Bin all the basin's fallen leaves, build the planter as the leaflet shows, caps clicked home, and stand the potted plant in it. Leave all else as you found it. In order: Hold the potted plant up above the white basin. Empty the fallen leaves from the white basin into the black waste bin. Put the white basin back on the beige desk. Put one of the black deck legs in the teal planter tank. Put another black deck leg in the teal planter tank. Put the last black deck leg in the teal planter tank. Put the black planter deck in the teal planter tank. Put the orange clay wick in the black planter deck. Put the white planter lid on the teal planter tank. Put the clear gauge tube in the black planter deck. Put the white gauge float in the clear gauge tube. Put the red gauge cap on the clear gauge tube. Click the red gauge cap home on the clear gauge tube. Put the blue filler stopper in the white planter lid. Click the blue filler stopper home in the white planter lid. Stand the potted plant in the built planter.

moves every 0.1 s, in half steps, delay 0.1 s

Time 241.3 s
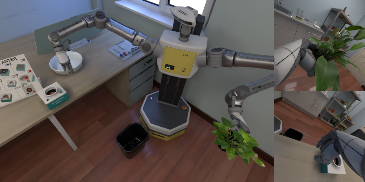C549 R380689469501600500548499412029t515528634i525573635m507574635r489543571e439620528 L613671325431543442435500576071t512492634i525400637m508408635r489453560e705618401

Lt494484499 B503520463
Lt494484499 B503524455
Lt494484498 B504528447
Lt494484498 B505532440
Lt494484498 B505535434
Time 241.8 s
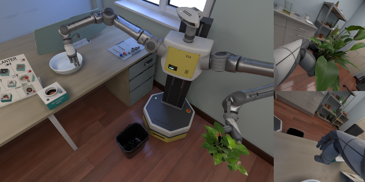C549 R388688493500600500535500406029t515528634i525573635m507574635r489543571e454620544 L597671318424543452447500585071t512492634i525400637m508408635r489453560e699619380

Lt494484499 B506538428
Lt494484499 B507540423
Lt494484499 B507542420
Lt494484499 B507544418
Lt494484499 B507545416
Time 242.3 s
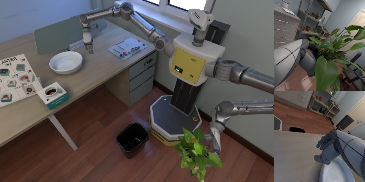C549 R410688535500600499509499400029t515528634i525573635m507574635r489543571e488620566 L566671310414543474471500596071t512492634i525400637m508408635r489453560e681618343

Lt494484499 B508544416
Lt494484499 B508544416
Lt494484498 B507543418
Lt494484498 B507542421
Lt494484498 B506539426
